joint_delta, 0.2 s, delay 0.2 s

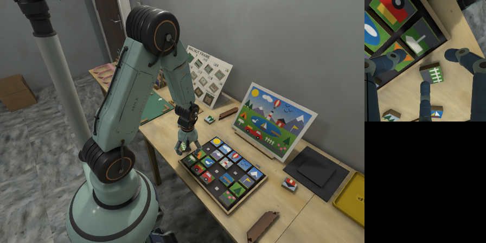R joints -12 23 137 -7 13 -98, 310 72 72, 1 0 -100, -45 89 0, 66, tips 0 -41 147, 36 21 147, -35 20 146. Torso joints 295. Base. Camera 0 -418 805, 36 63 -69, 85 -53 -4

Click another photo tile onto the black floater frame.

R444520458489525262501t500500500i500500500m500500500 B500500500
